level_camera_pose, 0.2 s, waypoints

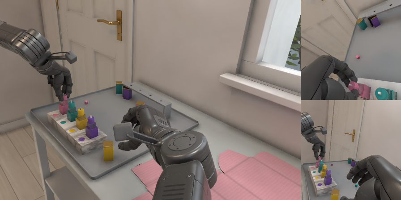R -40 314 461, -54 70 47, 10 -50 86, 36, tips 15 21 124, 21 72 125, 4 72 125, -12 73 122, -28 75 109. L -276 375 758, 0 100 0, -16 0 -99, 11, tips 15 -35 124, 23 -62 125, 6 -60 124, -9 -40 59, -21 -39 54. Base. Camera 472, 2 44 90, 100 -5 0
R490578365446570547510450586036t500500500i500500500m500500500r500500500l500500500 L431594439500600500484500401011t500500500i500500500m500500500r500500500l500500500 B500500500

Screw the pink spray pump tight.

R490578365446570547510450586037 L431594440500600500464500407000t502483494i498511496m500508497r500500499l500500499
